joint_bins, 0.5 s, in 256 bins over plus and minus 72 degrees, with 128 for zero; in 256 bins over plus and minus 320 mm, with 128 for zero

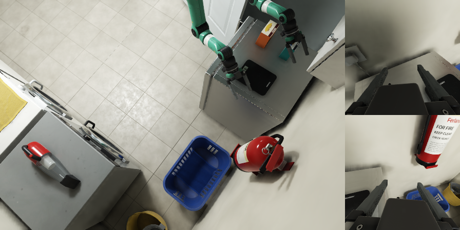R joints 0 13 100 0 -55 0, 535 -200 180, 84 0 -54, 0 -100 0, 80. L joints 0 13 100 0 -55 0, 535 200 180, 84 0 -54, 0 -100 0, 80. Torso joints 554. Base. Camera 745 -704 1377, -25 9 -96, 53 85 -6

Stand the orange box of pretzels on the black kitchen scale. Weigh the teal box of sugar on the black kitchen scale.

122 118 131 121 144 135 255 128 122 134 125 139 131 255 128 128 128 128
